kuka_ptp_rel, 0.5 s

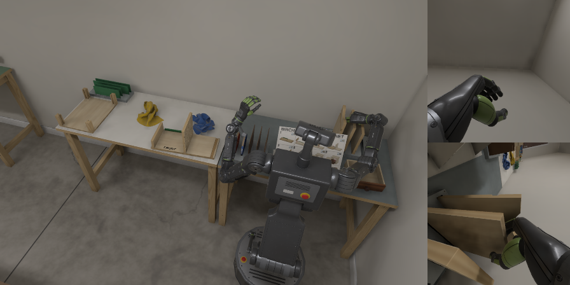R joints 64 31 -13 58 -108 82 76, 684 -321 230, 71 -1 -70, 1 100 0, 32, tips 15 24 124, 23 70 125, 6 70 126, -10 40 66, -21 39 60. L joints 9 30 29 124 -33 31 110, 395 294 457, 68 -69 26, 19 -18 -97, 28, tips 15 -25 124, 22 -69 125, 4 -69 125, -13 -69 122, -28 -71 110. Torso joints 460. Base. Camera -1004 161 1528, 67 19 -71, 29 -96 1

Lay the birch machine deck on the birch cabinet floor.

R: GRIP(15.9)
R: SET_thumb({thumb_x 0.0, thumb_y 8.3, thumb_z 0.0})
R: SET_index({index_x 0.0, index_y -7.4, index_z 0.0})
R: SET_middle({middle_x 0.0, middle_y -10.7, middle_z -0.6})
L: GRIP(28.3)
